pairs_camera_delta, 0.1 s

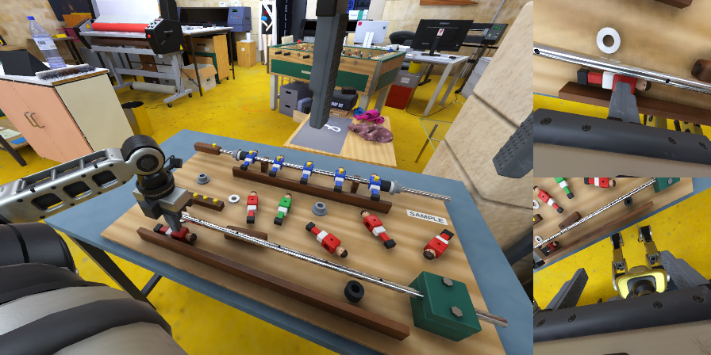R 96 -35 145, 0 78 63, 84 34 -42, 110. L -227 119 512, 0 77 63, 94 22 -27, 0. Base. Head 33 39. Camera 481, 0 -78 -63

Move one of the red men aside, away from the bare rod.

L: position x=+0 y=+6 z=+5 rotation rx=+0.0 ry=+0.4 rz=+0.3 | base forward=+0 left=+0 turn_left=+0.0 | head pan=+0.0 tilt=-0.1
